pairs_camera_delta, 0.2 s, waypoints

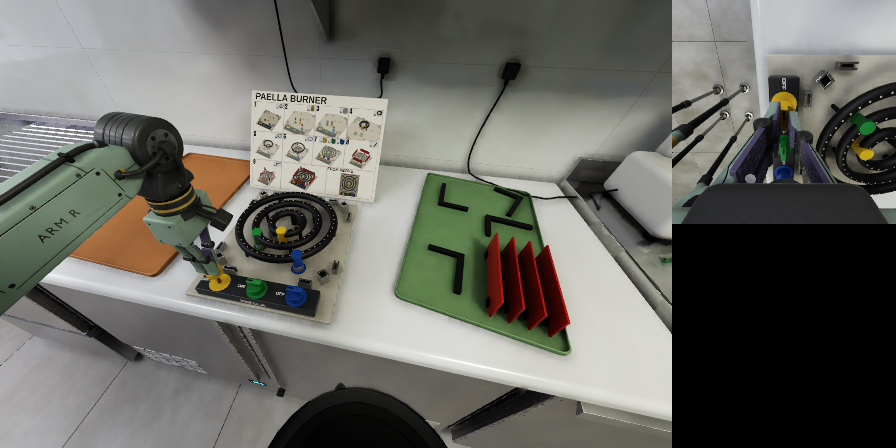R -248 76 485, 0 73 68, 21 -67 71, 9. Base. Head 11 43. Camera 488, 0 -73 -68

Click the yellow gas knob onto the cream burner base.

position x=+2 y=+15 z=+14 rotation rx=-0.1 ry=+0.3 rz=+0.1 grip=-9 | base forward=+0 left=+0 turn_left=+0.0 | head pan=-0.2 tilt=+0.0
